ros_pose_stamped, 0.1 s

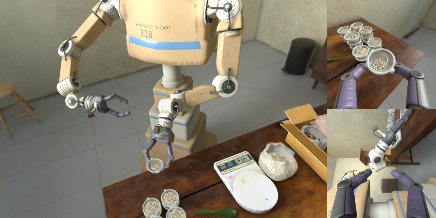R 381 -51 916, -20 98 -8, 2 -7 -100, 46, tips 0 -31 146, 0 31 147. L 536 153 807, 84 8 -54, 10 -100 1, 38, tips 0 27 145, 0 -28 146. Camera 897 425 1458, -66 -38 -65, -42 90 -10
right_pose: {position: {x: 0.3806, y: -0.0507, z: 0.9158}, orientation: {x: -0.730, y: -0.077, z: 0.069, w: 0.676}}
right_gripper: {position: 0.0462}
right_thumb: {thumb_x: 0.0000, thumb_y: -0.0315, thumb_z: 0.1460}
right_index: {index_x: 0.0000, index_y: 0.0313, index_z: 0.1468}
left_pose: {position: {x: 0.5356, y: 0.1530, z: 0.8074}, orientation: {x: -0.876, y: -0.045, z: -0.481, w: 0.021}}
left_gripper: {position: 0.0381}
left_thumb: {thumb_x: 0.0000, thumb_y: 0.0266, thumb_z: 0.1454}
left_index: {index_x: 0.0000, index_y: -0.0282, index_z: 0.1461}

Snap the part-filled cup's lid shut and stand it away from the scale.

right_pose: {position: {x: 0.3813, y: -0.0538, z: 0.9161}, orientation: {x: -0.730, y: -0.077, z: 0.070, w: 0.675}}
right_gripper: {position: 0.0461}
right_thumb: {thumb_x: 0.0000, thumb_y: -0.0312, thumb_z: 0.1462}
right_index: {index_x: 0.0000, index_y: 0.0317, index_z: 0.1462}
left_pose: {position: {x: 0.5558, y: 0.1542, z: 0.7740}, orientation: {x: -0.869, y: -0.109, z: -0.479, w: 0.062}}
left_gripper: {position: 0.0233}
left_thumb: {thumb_x: 0.0000, thumb_y: 0.0178, thumb_z: 0.1430}
left_index: {index_x: 0.0000, index_y: -0.0154, index_z: 0.1428}
